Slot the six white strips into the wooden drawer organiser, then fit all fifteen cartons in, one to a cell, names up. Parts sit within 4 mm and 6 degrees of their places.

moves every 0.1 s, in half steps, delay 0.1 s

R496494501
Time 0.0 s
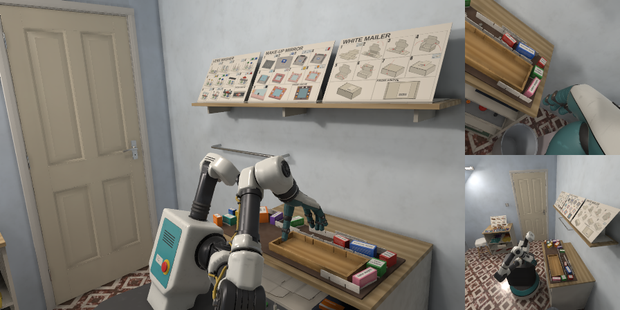C512 R541604466500600500582500558096t515488623i521606624m504606625r487607622l472604602e496613402

R496492501e512504500
R496486501e512500498
R494478501e517492496
R494470501500500498500e525488496
R494462501e537484496
R494456501e549480497
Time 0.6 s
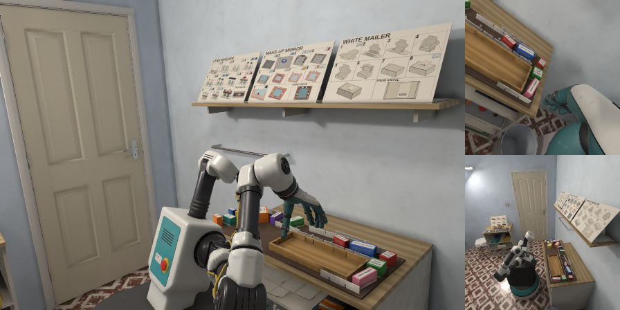C512 R541601466500600501581499558096t515488623i521606624m504606625r487607622l472604602e498610401

R496446501e549470499
R488434498502500498500e511450492
R477418490505500493500e444422483
R470414485505500491500e424422480
R468416485505500491500e442434483
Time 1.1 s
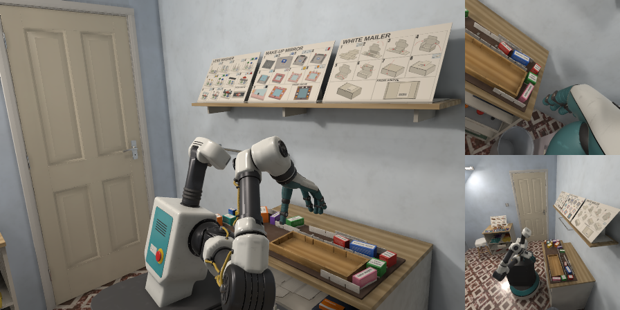C512 R539587464503600503581496558096t515488623i521606624m504606625r487607622l472604602e492595398

R474426488505500493500e484456485
R475430488505500493500e496462485
R476432486505500493500e500464486
R475434488505500495500e502466488
R475432488505500495500e494460489
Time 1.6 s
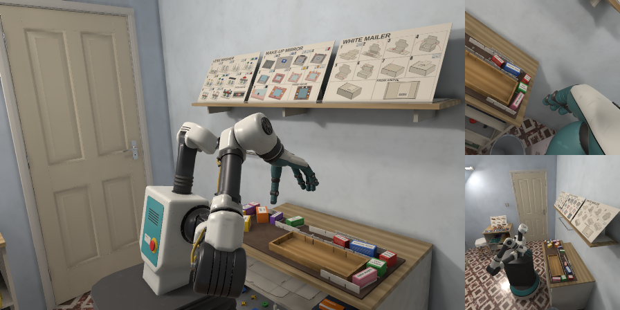C512 R533571460509599507581489558096t515488623i521606624m504606625r487607622l472604602e487585395

R477434490503500494500e500462488
R477432488503500494500e494460489
R477434490503500494500e506464489
R477432490505500495500e500462490
R479434491505500495500e505464491
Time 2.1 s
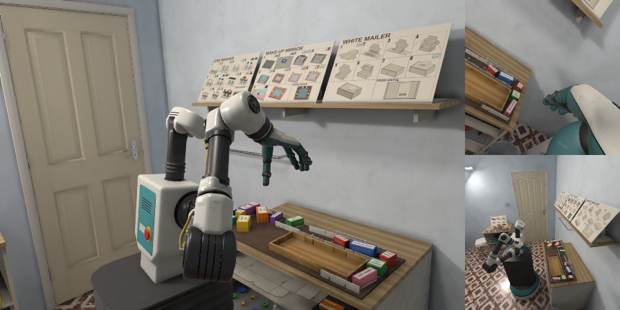C512 R528556457514599510580483557096t515488623i521606624m504606625r487607622l472604602e484574392

R479436491503500494500e503464490
R479434491503500494500e497460491
R481436493503500494500e501460492
R481434493503500494500e487456492
R483438493503500496500e495460491
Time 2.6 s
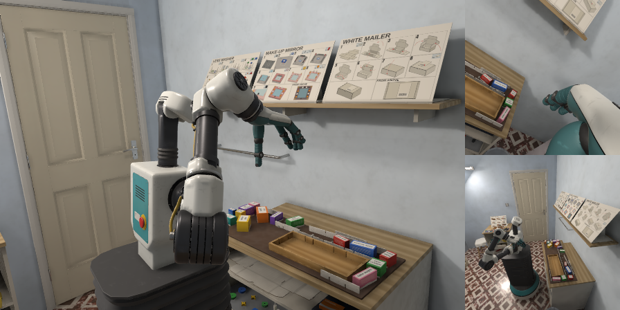C512 R524540454519597513579477557096t515488623i521606624m504606625r487607622l472604602e480564390

R485438494503500496500e501460492
R486442496503500496500e519466495
R486440496503500496500e501460494
R486442498503500496500e501460494
R486442498e503460494
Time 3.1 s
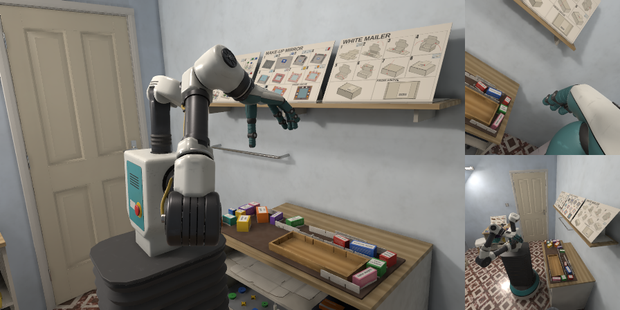C512 R521529451521596515579474556096t515488623i521606624m504606625r487607622l472604602e477554388

R486442498502500498500e509460495
R488442498502500498500e515462496
R490442498503500496500e513462496
R490442498e503458496
R492442499e499456496
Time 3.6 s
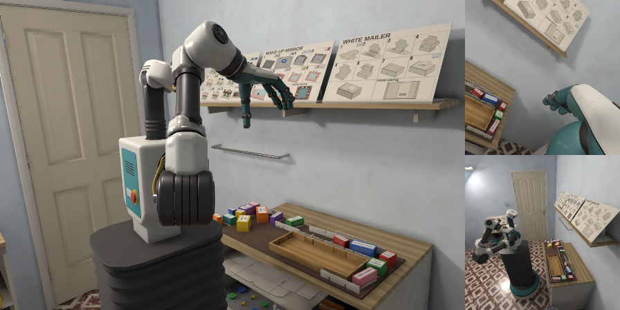C512 R518516450524596517578471555096t515488623i521606624m504606625r487607622l472604602e477544387

R490442500500500498500e507458497
R492442501e516460498
R492440501500500498500e507456497
R494440501e502452498
R493442503502500498500e512456498
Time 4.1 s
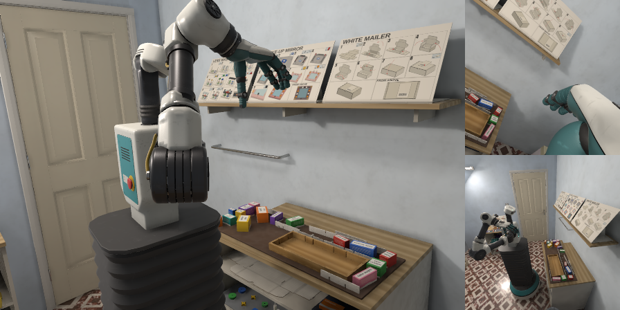C512 R516504448525595518577469555096t515488623i521606624m504606625r487607622l472604602e474532386

R493444505e514460498
R495446505e518462501
R497450504e538464504
R497458504e589478514
R499466506e606486520
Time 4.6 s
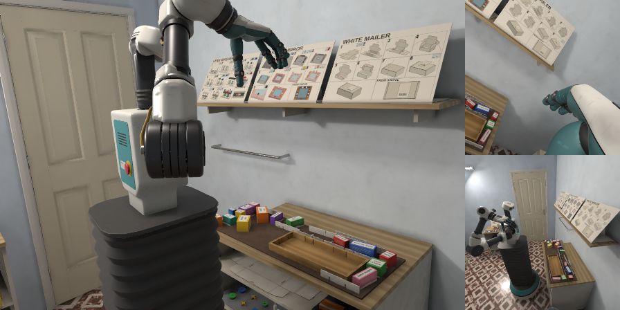C512 R515492448526595519577468555096t515488623i521606624m504606625r487607622l472604602e480523386

R501472506e570488517
R501482506e523490506
Re500496500
Re500500500
Re502502500
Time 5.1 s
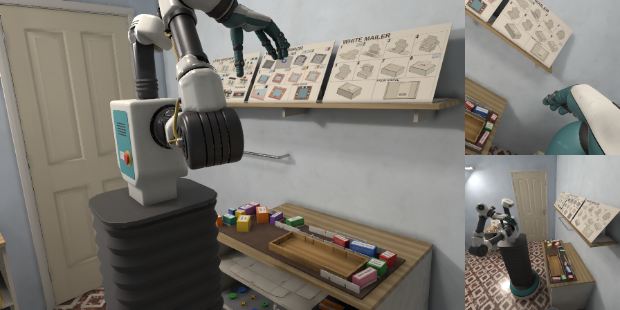C512 R515489448526595519577468555096t515488623i521606624m504606625r487607622l472604602e488521388

Re504500501
Re506500501
Re506500501
Re504500501
hold
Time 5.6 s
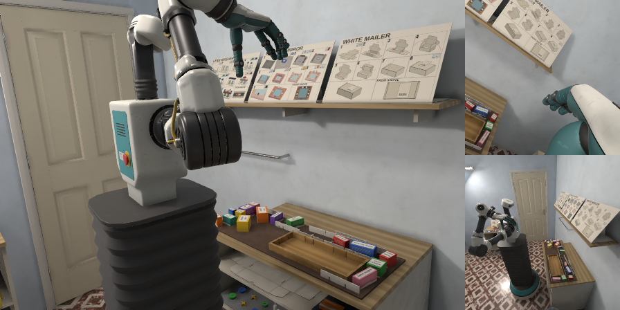C512 R516489448526595519577468555096t515488623i521606624m504606625r487607622l472604602e489521388

hold
Ri501500500r500489501l500498501
Ri502500500m501500500r500458494l502476507
Ri502500500m502500500r502437467l506446496
Rm502500500r503449447l507439468
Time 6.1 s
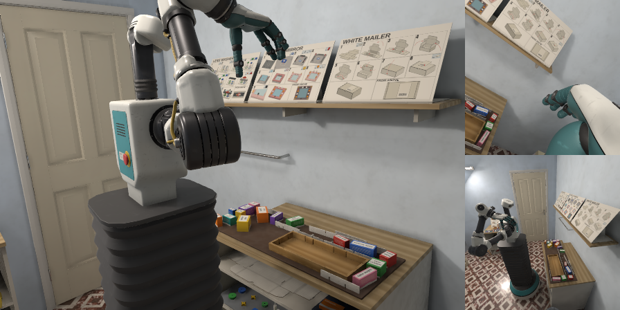C512 R515489448526595519577468555096t515488623i523605624m505606625r488563614l474577609e488521388

Rr502476456l505461455
Rl501489465
Rr500500496l500501484
Rr500500498l500501494
Rr500501496l501500497 B500499503
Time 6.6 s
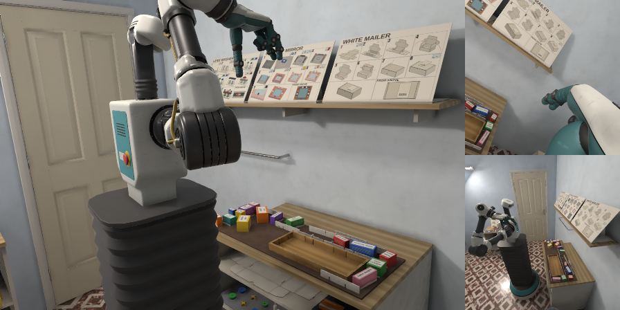C512 R515489448526595519577468555096t515488623i523606624m506606625r490539570l478539562e488521388

B499497509
Rr500500498 B497493519
Rr500500499 B495490529
B494486538
B493483546
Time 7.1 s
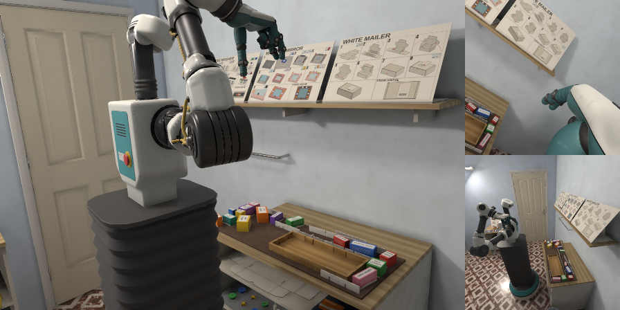C512 R520489450524595521573468561096t515488623i523606624m506606625r490540566l479539560e498521388

B492480555
B491477564
B491475570
B490473574
B489471579
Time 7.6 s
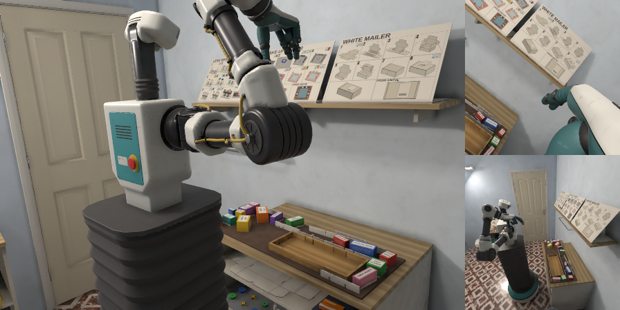C512 R532489457520595525559468574096t515488623i523606624m506606625r490540566l479539560e527521393

B489470583
B489469585
B489468587
B488469586
B489469585
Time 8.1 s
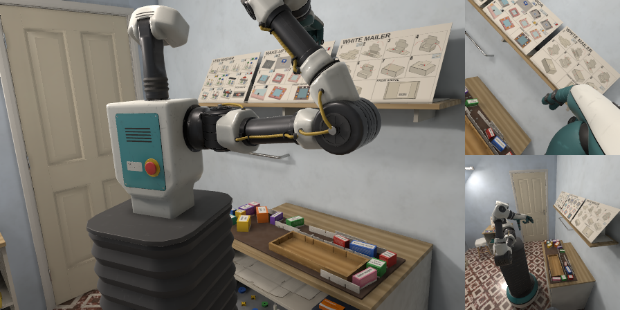C512 R549489473510595530532468589096t515488623i523606624m506606625r490540566l479539560e561521409

B489470582
B490472577
B490474574
B491476567
B491478561
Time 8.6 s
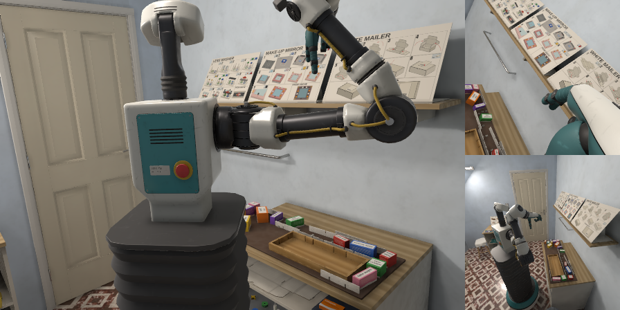C512 R557489489502595532509468594096t515488623i523606624m506606625r490540566l479539560e586521431

B492480554
B493484546
B495487535
B496491526
B498494517
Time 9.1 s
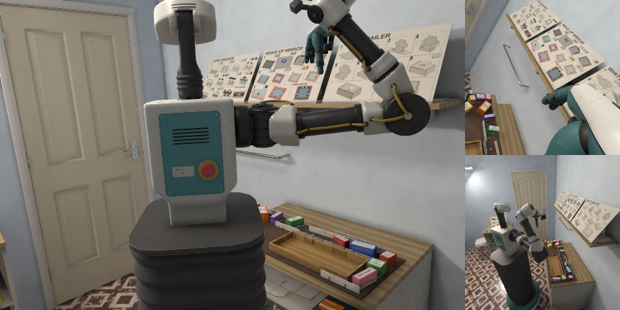C512 R560489500497595532492468594096t515488623i523606624m506606625r490540566l479539560e598521446

hold
hold
hold
hold
hold
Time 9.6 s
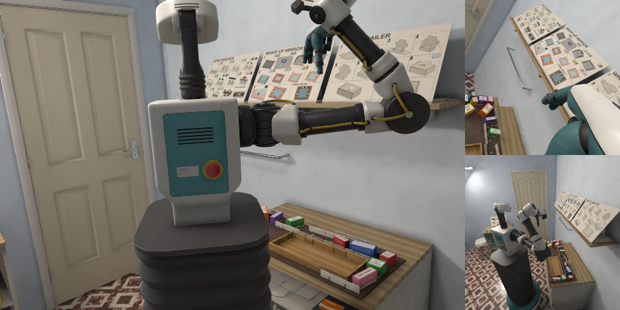C512 R560489501497595531491468594096t515488623i523606624m506606625r490540566l479539560e599521448

hold
hold
hold
hold
hold
R493492503
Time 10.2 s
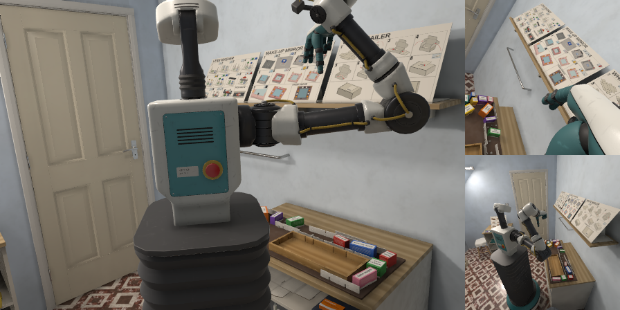C512 R560489501496595532491468594096t515488623i523606624m506606625r490540566l479539560e599521448

R495492507498498500500
R494490515498496500500
R494490525496494497500
R493490533496492497500
R494492542494490497500
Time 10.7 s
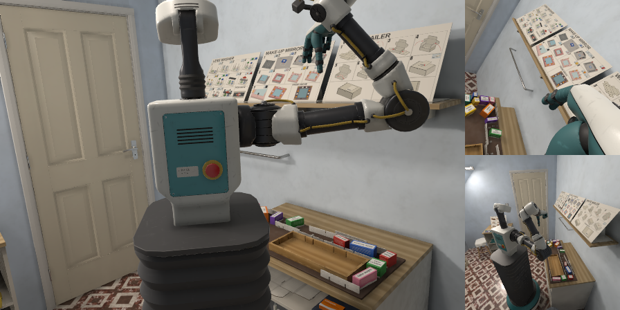C512 R560489506496596529486471595096t515488623i523606624m506606625r490540566l479539560e599520449

R492492549494488497500
R493496562492488497500e508494570
R489500569492486497500e506496570
R488504577490484498500e503500575
R487510583488482498500e498504577
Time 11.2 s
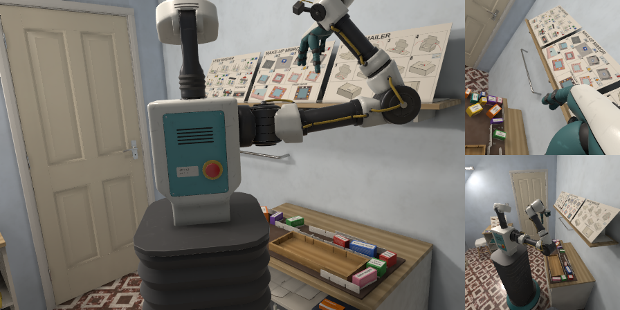C512 R559490519495597523476476594096t515488623i523606624m506606625r490540566l479539560e601519466

R486518593488482500500e496510582
R483528601488480500500e491518584
R480540606486480502500e487528585
R477554610483480504500e483538586
R473568611481482505500
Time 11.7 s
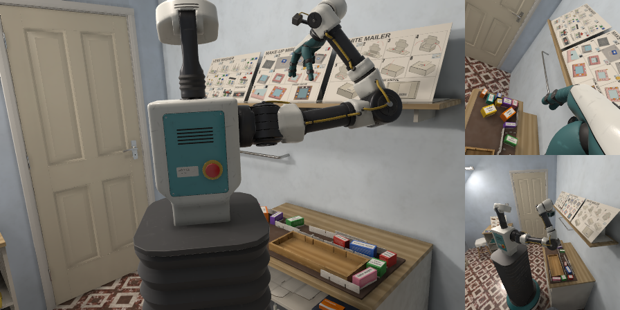C512 R557499541490599510462487591096t515488623i523606624m506606625r490540566l479539560e598524488

R469586613481480507500
R465604610478482509500
R462622603476484511500
R459638597476486511500
R458658591474492512500
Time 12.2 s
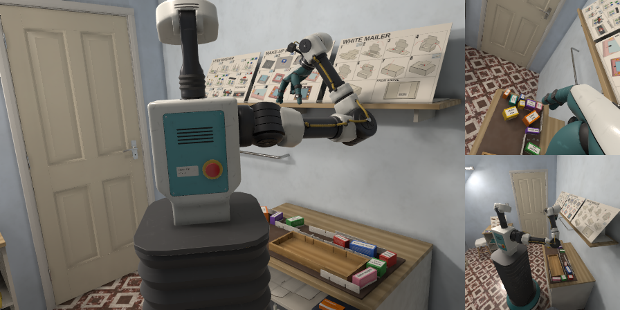C512 R549525565482598489449500586096t515488623i523606624m506606625r490540566l479539560e589542508

R461672585474502512500
R466686576472518512500
R480690568472534508500
R500682555475548504500
R517668545480558497500
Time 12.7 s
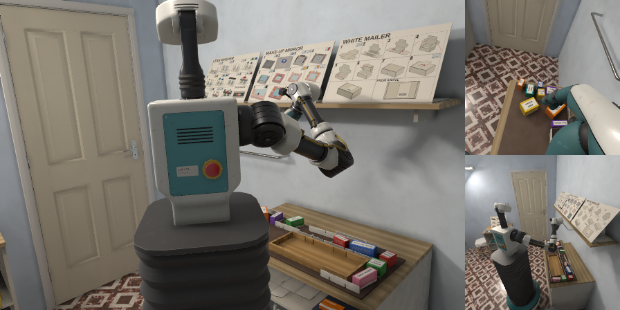C512 R543568583469591471463516591096t515488623i523606624m506606625r490540566l479539560e575569511

R535650534483564491500
R545634523488564486500
R556622515493564483500
R562612507495562481500
R565600500499558480500
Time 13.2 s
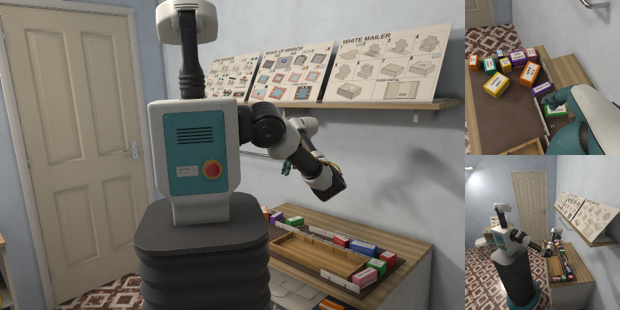C512 R553601588465591478513528595096t515488623i523606624m506606625r490540566l479539560e569583502

R564590494500552476500
R563582487502548474500
R559572483504544476500
R558564478506540477500
R555556474506534477500
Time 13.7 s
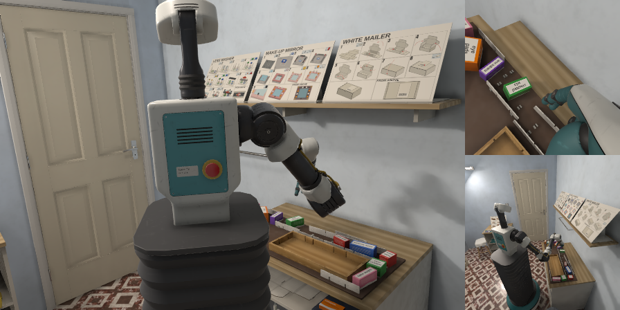C512 R570622585477597491555520581096t515488623i523606624m506606625r490540566l479539560e565591492

R549550473506530477500
R541544472506526477500
R536538473505522479500
R530530474503516482500
R526524478502514484500
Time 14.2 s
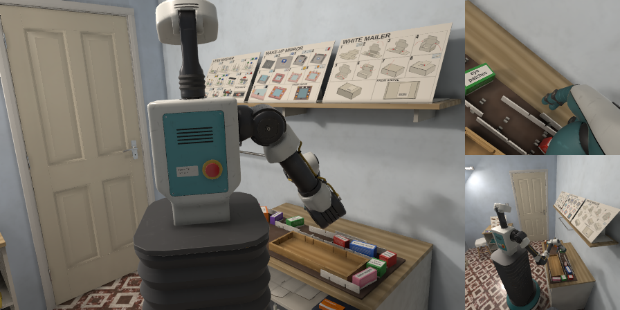C512 R579632580491600497570508571096t515488623i523606624m506606625r490540566l479539560e563596483

R519520481504512486500
R515516484504508488500
R512512486502506490500
R508506489501504494500
hold
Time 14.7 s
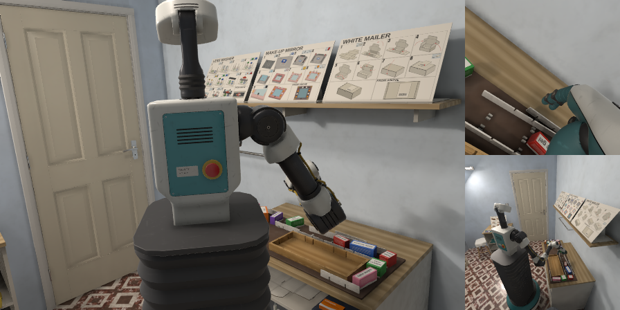C512 R583636576499600500575501566096t515488623i523606624m506606625r490540566l479539560e561597479

hold
R498496500500500498500
hold
hold
hold
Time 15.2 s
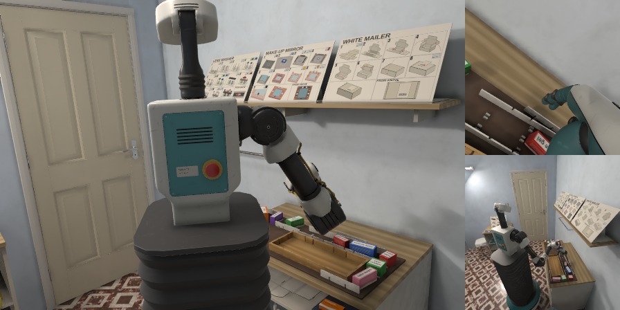C512 R584636576500600500575500566096t515488623i523606624m506606625r490540566l479539560e561597479

hold
hold
R496494499
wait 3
R498526500t500506501i500490501m500493500
R498558500t500512501i500485501m500488500
R498588500t500513501i501486500m500488500
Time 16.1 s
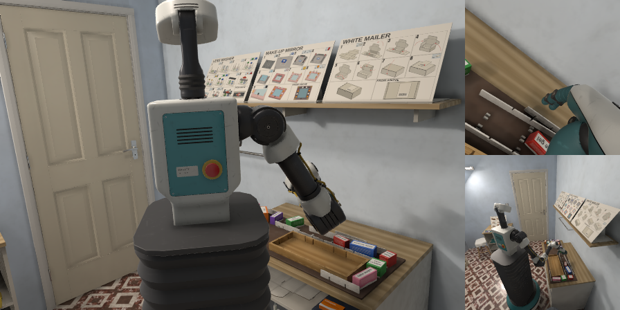C512 R583639576500600500575500566094t515491624i523599625m506602625r490540566l479539560e559599479

R498594500t500513500i501489500m500488500
R498586500t500512500i500488500m500488500
R498570500t500513500i500487500m500488500
R498538500t500513500i500488500m500488500
R498514500502502500500t500511500i500488500m500488500
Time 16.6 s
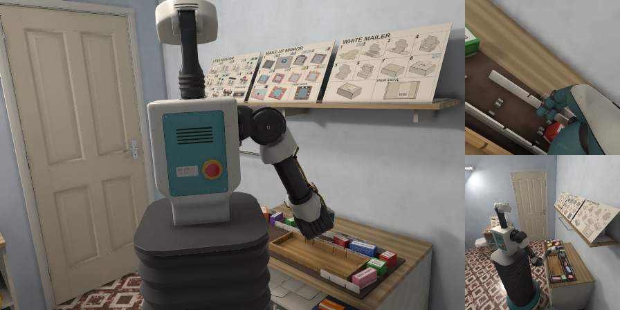C512 R583659576500600499575500566050t515514624i524576625m506581625r490540566l479539560e551602480

Rt500510500i500488500m500488500
Rt500509500i500488500m500488500
Rt500510500i500489500m500488500
Rt500510500i500494500m500489500
Rt500510500i500496500m500494500
